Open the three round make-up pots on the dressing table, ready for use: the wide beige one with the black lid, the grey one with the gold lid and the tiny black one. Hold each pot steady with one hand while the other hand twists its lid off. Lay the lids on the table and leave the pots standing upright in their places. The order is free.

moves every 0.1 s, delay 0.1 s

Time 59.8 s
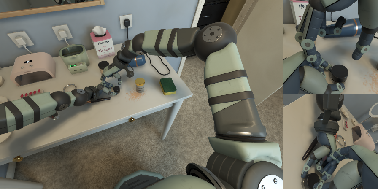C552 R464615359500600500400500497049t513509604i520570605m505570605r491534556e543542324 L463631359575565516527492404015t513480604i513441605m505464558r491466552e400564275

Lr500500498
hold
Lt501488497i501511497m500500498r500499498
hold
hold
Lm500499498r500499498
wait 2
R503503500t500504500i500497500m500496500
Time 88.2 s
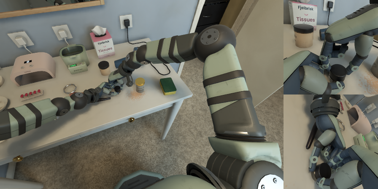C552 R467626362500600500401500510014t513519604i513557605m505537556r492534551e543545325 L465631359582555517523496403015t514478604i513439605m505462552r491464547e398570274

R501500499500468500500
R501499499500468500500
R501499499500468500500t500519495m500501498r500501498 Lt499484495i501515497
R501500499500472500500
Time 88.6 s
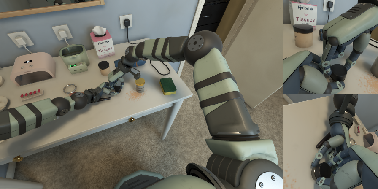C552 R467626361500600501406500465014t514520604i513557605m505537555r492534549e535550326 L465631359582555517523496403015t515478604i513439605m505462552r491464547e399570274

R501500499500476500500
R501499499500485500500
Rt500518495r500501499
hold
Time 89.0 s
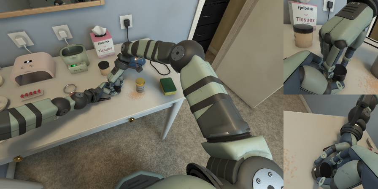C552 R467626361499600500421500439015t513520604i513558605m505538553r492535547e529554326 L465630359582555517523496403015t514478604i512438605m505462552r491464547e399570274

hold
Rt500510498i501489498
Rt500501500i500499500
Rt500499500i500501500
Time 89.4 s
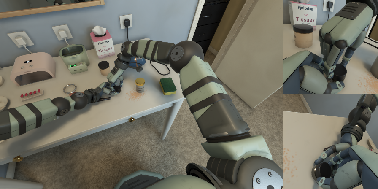C552 R467626361500600500420500439016t513520604i513559605m505538553r492536547e529554326 L465630359582555517523496403015t514478604i512438605m505462552r491464547e399570274

hold
Rt500499500
Rt500499500i501500500
Rt500497500i501502500
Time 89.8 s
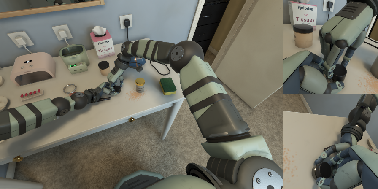C552 R467626362500600500420500439018t513519604i513561605m505538553r492536547e529554326 L465630359582555517523496403015t513478604i512438605m505462552r491464547e399570274

hold
hold
Rt500498500m500500501r500499501
R501499499500507500500i499500500m500499504r500499504 Lt499485496
R501497498500521500500t499499500i499501500m500500505r500499505
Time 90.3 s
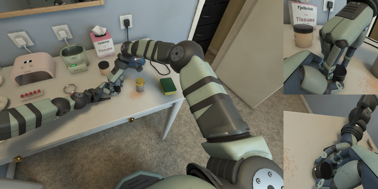C552 R467626362500600500420500440021t513516604i514562605m505537554r492535547e530553326 L465630359582555517523496403015t513478604i512438605m505462552r491464547e399570274

R501496498500537500500m500500505r500499505
R501496499500548500500m500500505r500499504e534480498
R501499499500552500500r500499503
R501502499500547500500r500500502
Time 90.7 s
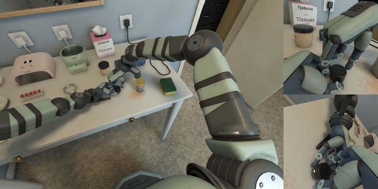C552 R467625361500600500400500493022t513515604i513563605m505537560r492534553e543545325 L465630359582555517523496403015t512478604i512438605m505462552r491464547e398570274

R500503499501535500500t500503500i500497500m500500502r500500502
R499501500501517500500t500505500i500495500m500500501
hold
Rt500504500i500495500
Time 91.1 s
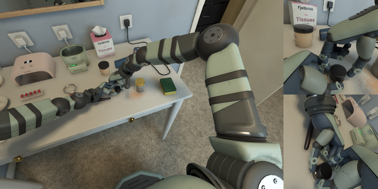C552 R467626361500600500406500533018t513518604i513561605m505537562r492534555e545542324 L465631360582555517523496403015t512478604i512438605m505462552r491464547e399570275

R501499499500500500500i500497499
Rt501510498i501490498m500500498r500500498
R500500500t501517495i502483495m500500497
Rt502519494i503480494r500500497
R500499499500495500500t502520494i503480493m500500497
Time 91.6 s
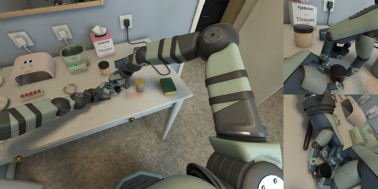C552 R467626361500600500406500534015t513520604i513558605m505537560r492534554e545542324 L465631360582555517523496403015t512478604i512438605m505462552r491464547e399570274

R500499499500486500500i502480494r500500498 Lt501485496
R500499499500475500500m500500497r500500498
R501499499500466500500r500500498
R501499500500461501500
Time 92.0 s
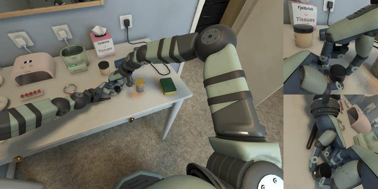C552 R467626361500600500401500515014t513520604i512558605m505537557r492534552e544544324 L465631359582555517523496403015t512478604i512439605m505462552r491464547e398570274

R501499500500459500500m500500498r500500498
R501499499500461500500
R501499498500467500500t499518495m500500498r500501498
R501499498500476500500t499510497i502488497m500500499r500500499
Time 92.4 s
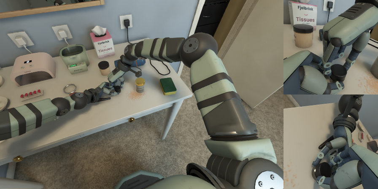C552 R467626361500600500409500458014t515521604i512559605m505537555r492534549e535550326 L465631359582555517523496403015t513478604i512439605m505462552r491464547e399570274

R501499499500488500500t500501500i500499500m500500501r500500501
Rt500499500i500501500
hold
Rt500499500i500500499
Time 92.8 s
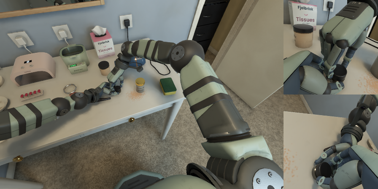C552 R467625361499600500421500439016t515520604i512561606m505537555r492534550e530554326 L465631359582555517523496403015t513478604i512439605m505462552r491464547e399570274

Rt500499500
Rt500496500i500503500
hold
hold
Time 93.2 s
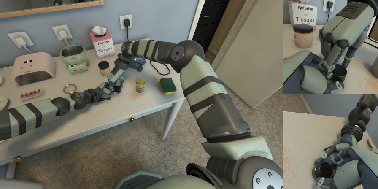C552 R467626361499600500420500440020t515518604i512563605m505537555r492534550e530554326 L465631359582555517523496403015t513478604i512439605m505462552r491464547e399570274

Rt499498500m500500503r500500502
R500499499500507500500i501500500m500500505r500500504
R500497499500521500500i501499500m500500505r500500504
R501496499500536500500t499500500m500500504r500500503
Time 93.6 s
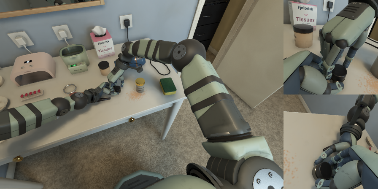C552 R467625361500600500413500451022t514515604i512564605m505537560r492534553e533551326 L465631359582555517523496403015t513478604i512439605m505462552r491464547e399570274

R501497499500548500500r500500502e534481498
R500499499500552500500
R500501499501547500500
R500502499501535500500t499503500i500497500
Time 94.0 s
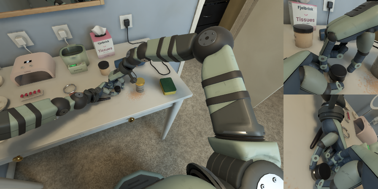C552 R467625361500600500401500511022t513515604i513564605m505537562r492534555e543545325 L465630359582555517523496403015t512478604i512439605m505462552r491464547e398570274

R500502500500518500500t499505500i500495500
Ri500495500
Rt500504500i500495500
Ri500496499
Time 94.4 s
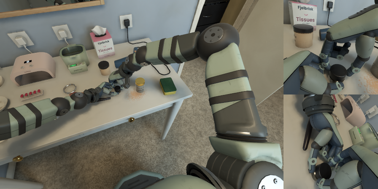C552 R467625361500600500406500534017t512519605i513559605m505537562r492534555e545542324 L465630360582555517523496403015t512478604i512439605m505462552r491464547e398570274

Rt501509498i501490498m500500499r500500499
Rt501516496i502485496m500500497r500500497
Rt502518495i503483495
R500499499500495500500t502519495i503481494m500500497
R500499498500485500500t502519495i503481494m500500497r500500498
R500499498500475500500t501514497i501486497r500500498
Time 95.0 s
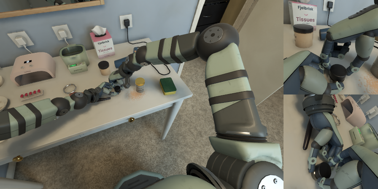C552 R467625362500600500404500529014t512520604i513558605m505537558r492534552e544543324 L465630359582555517523496403015t512478604i512439605m505462552r491464547e398570274

R500499499500466500500t501508498i500491498m500500497r500500498
R500499499500461500500r500500498
R501499499500459500500m500500498r500500498
R501499499500461500500m500500498r500501498
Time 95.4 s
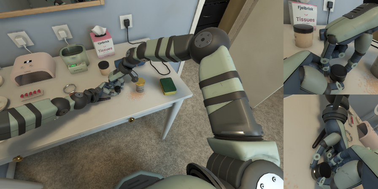C552 R467625361500600500402500479015t513520604i512559605m505537555r492534550e538548325 L465630359582555517523496403015t513478605i512439605m505462552r491464547e398570274

R501499499500466500500
R502499498500476500500
R502499498500488500500t499508499m500501499r500501499
Rt499509498i502488497
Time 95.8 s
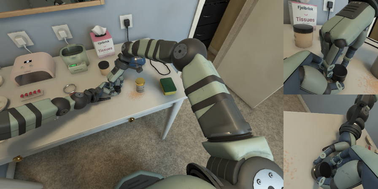C552 R467625361500600500420500440015t513521604i512559605m505537553r492535548e530553326 L466630359582555517523496403015t513478605i512439605m505462552r491464547e399570274

Rt500511498i503486497
Rt501513497i503484496
Rt500507498i501491498
Rt500501500i499499500
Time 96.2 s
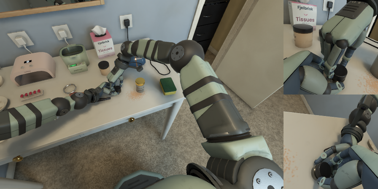C552 R467625361499600501421500438014t512521604i513559606m505538553r492536547e530554326 L466630359582555517523496403015t513479605i512439605m505462552r491464547e399570274

Rt500499500i499501500
Rt500499500i500501500
Rt500499500
Rt500498500i500500499
Rt500496500i500503500
hold
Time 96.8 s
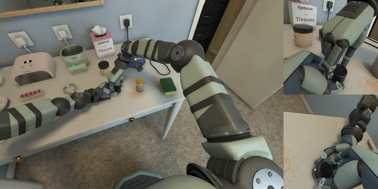C552 R467625361500600500421500439018t512519604i512562605m505538553r492536547e530553326 L465630359582555517523496403015t513478605i512439605m505462552r491464547e399570274

hold
Ri501500500m500499504r500499503
R500499499500507500500m500500505r500499504
R500497499500522500500t501499500m500500505r500499505
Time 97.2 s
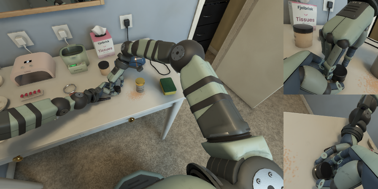C552 R467625361500600500421500439022t512516604i512564606m505537554r492536548e530553326 L465630359582555517523496403015t513478605i512439605m505462552r491464547e399570274

R501496499500537500500m500500505r500499505
R501496499500548500500m500500504r500499504e534481499
R500499499500551500500m500500503
R500502500501547500500m500500502
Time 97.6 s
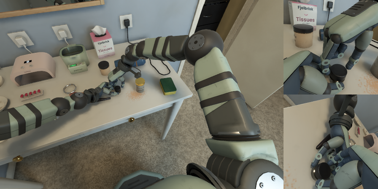C552 R467624361500600500400500493023t513515604i513564606m505537561r492534555e543545325 L465631359582555517523496403015t512478605i512439605m505462552r491464547e398570274

R500503500501535500500t500503500i500496500r500500501
R500501500501517500500t500505500i500494500
R500500500500505500500i500494500
Rt499500500i500498500
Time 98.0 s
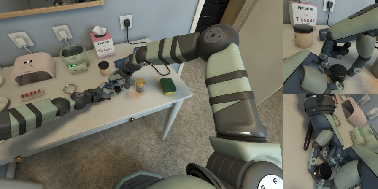C552 R467626361500600500406500534018t513518604i513560606m505537562r492534556e545543324 L465631360582555517523496403015t512478605i512439605m505462552r491464547e399570275

Rt500504499i501495498r500500499 Lt501484495i502514497
Rt500508499i501492498m500500497r500500497
R500499499500495500500t501509498i501492498
R500499499500485500500t501510498i501492498
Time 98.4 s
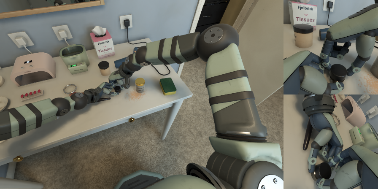C552 R467626361500600500406500533016t512518604i513558605m505537561r492534554e545543324 L465631359582555517523496403015t512478604i513439605m505462552r491464547e399570274

R500499499500475501500i501491498m500500497r500500498
R500499499500466501500r500500498
R500499499500461500500m500500497r500500498
R501499499501459500500
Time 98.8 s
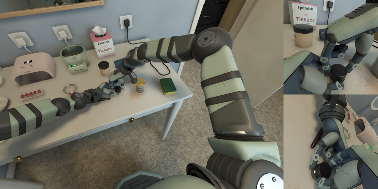C552 R467626361500600500401500486015t513520604i512558605m506537557r492534551e541547325 L465631359582555517523496403015t513478604i513439605m505462552r491464547e398570274

R501499498500461500500m500500498r500500498
R501499498500466500500
R501499498500476500500t500504499i501495499
R502499498500488500500t500501500i500499500m500500501r500500501
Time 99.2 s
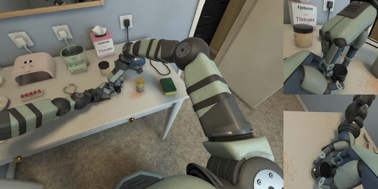C552 R467626361499600501419500442015t514520604i512559605m506537555r492534549e531553326 L466631359582555517523496403015t513478604i513439605m505462552r491464547e399570274

Rt500499500i500501500
Rt500499500
Rt500498500
Ri501500500
Rt500498500i501501500
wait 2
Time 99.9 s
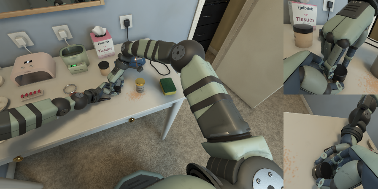C552 R467626361499600500421500439020t513517604i513563605m506537556r492534550e530554326 L465631359582555517523496403015t513478604i513439605m505462552r491464547e399570274

hold
R500498499500505500500
R500497499500516500500
R500496500500527500500
R501497500500536500500t500499500m500500502r500500502e527486500
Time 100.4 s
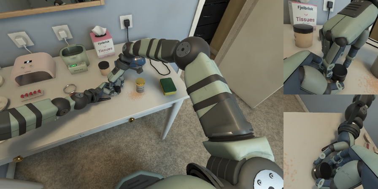C552 R467625361500600500409500458020t513517604i513562605m506537556r492534550e535549325 L465631359582555517523496403015t513478604i513439605m505462552r491464547e399570274

R501499499500538500500i500501500m500500504r500500503
R501501499500535500500m500500505r500500504
R500502499500525500500t499503500i500497500m500500504r500500503 Lt502484495
R499502499501513500500t499504500i500495500m500500503r500500502
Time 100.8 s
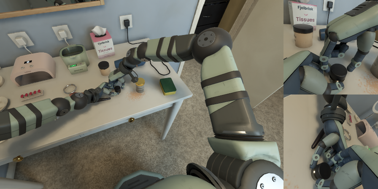C552 R467625361500600500400500505020t513517604i513563605m506537561r492534554e544545325 L465631359582555517523496403015t513478604i513439605m505462552r491464547e398570274

hold
R500500500500500500500t500499500i500499500
Rt501504500i501495499m500500499
Rt501510499i501490498m500500497r500500498
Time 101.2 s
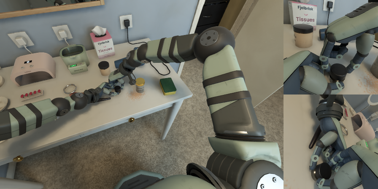C552 R467626361500600500400500508018t513518604i513560605m506537562r492534555e544545325 L465631359582555517523496403015t513478604i513439605m505462552r491464547e399570274

Rt501514497i502486496
Rm500500497r500500497
R501499498500496500500t501514496i502486496m500500497
R500499498500489500500t501514496r500500498
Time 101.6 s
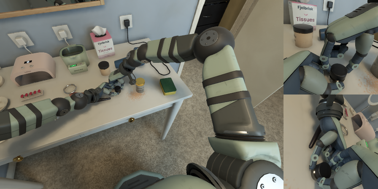C552 R467626361500600500400500508015t513520604i513558605m506537559r492534553e544545325 L465631359582555517523496403015t513478604i513439605m505462552r491464547e399570274

R500499499500482500500t501515496i502485496m500500497r500500498
R500499499500475500500r500500498
R500499499500471500500m500500498r500500498
R501499499500470500500m500500498r500500498
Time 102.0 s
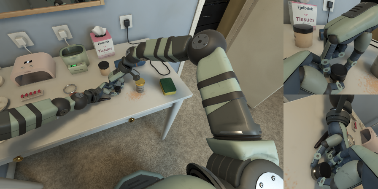C552 R467626361500600500404500473014t513521604i513558605m506537555r492534550e538548326 L465631359582555517523496403015t513478604i513439605m505462552r491464547e399570274

R501499499500472500500
R501499499500475500500
R501498498500482500500t502514497i502484496m500501498r500501499
R501497498500492500500
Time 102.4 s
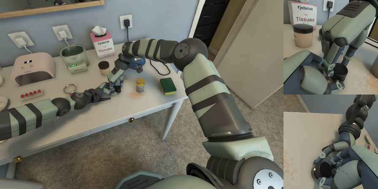C552 R467625361500600500420500441014t512521604i513559605m506537554r492534548e530553326 L465631359582555517523496403015t514478604i513439605m505462552r491464547e399570274

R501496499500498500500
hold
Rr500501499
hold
